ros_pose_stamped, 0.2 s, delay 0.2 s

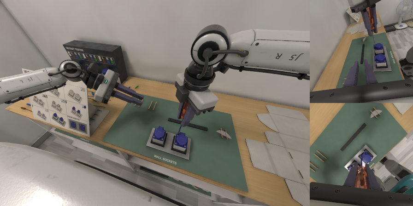R 386 -10 215, 0 0 -100, -81 -59 0, 25. L 430 187 216, 26 -79 -55, -96 -18 -19, 20. Base. Camera 144 25 546, 64 21 -74, 31 -95 0
right_pose: {position: {x: 0.3861, y: -0.0097, z: 0.2145}, orientation: {x: 0.890, y: -0.455, z: -0.001, w: 0.002}}
right_gripper: {position: 0.0248}
left_pose: {position: {x: 0.4300, y: 0.1874, z: 0.2157}, orientation: {x: 0.649, y: -0.594, z: 0.413, w: 0.233}}
left_gripper: {position: 0.0199}
base: {forward: 0.0000, left: 0.0000, turn_left: 0.000}

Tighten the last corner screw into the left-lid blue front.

right_pose: {position: {x: 0.3864, y: -0.0107, z: 0.2096}, orientation: {x: 0.885, y: -0.466, z: -0.001, w: 0.002}}
right_gripper: {position: 0.0000}
left_pose: {position: {x: 0.4308, y: 0.1874, z: 0.2153}, orientation: {x: 0.650, y: -0.594, z: 0.413, w: 0.233}}
